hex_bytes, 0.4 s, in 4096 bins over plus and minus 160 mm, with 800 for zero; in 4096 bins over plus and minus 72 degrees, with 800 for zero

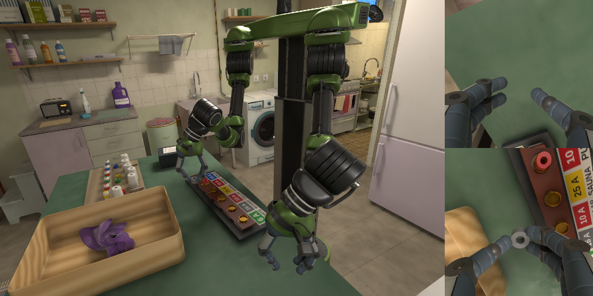R -132 398 719, -1 100 -1, 98 1 21, 16, tips 0 -17 145, 12 17 147, -12 16 147. L 106 416 356, 0 100 0, -100 0 2, 30, tips 0 24 145, 12 -23 147, -12 -23 147. Base. Camera 529, -3 38 93, 100 7 0

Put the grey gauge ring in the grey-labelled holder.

53CB9689E7FF7FA93AFD4800800800800800800800800800800800800800800800C30800800800800800800800800800800800800
